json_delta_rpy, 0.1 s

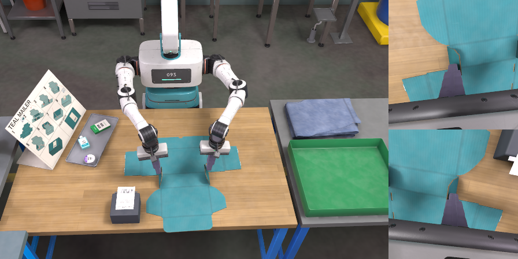R 629 -71 80, -1 12 -99, 4 -99 -12, 0. L 619 166 80, 1 -12 -99, 5 -99 12, 0. Base. Camera 1663 7 1491, -67 5 -74, 5 100 2

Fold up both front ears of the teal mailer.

{"right": {"position": {"x": -8.5, "y": -6.0, "z": 0.1}, "rotation": {"roll": -0.6, "pitch": 0.0, "yaw": 0.0}}, "left": {"position": {"x": -8.9, "y": 5.2, "z": -0.5}, "rotation": {"roll": 0.9, "pitch": 0.2, "yaw": 0.0}}}
